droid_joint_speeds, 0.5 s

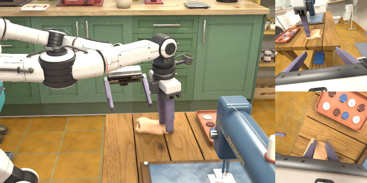R joints 89 16 -84 39 -95 87 -166, 660 -203 816, 9 4 -100, 15 -99 -3, 40. L joints 67 25 -72 65 123 -56 -70, 577 -33 809, 3 -87 -50, -100 -3 -1, 128. Torso joints 239. Camera 389 -1086 1325, 18 90 -40, 98 -20 0

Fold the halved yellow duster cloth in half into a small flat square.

[0.11, 0.08, 0.02, 0.18, 0.03, 0.14, 0.13, 0.64, 0.00, 0.00, 0.00, 0.01, 0.00, 0.00, 0.00, 0.00, 0.000]
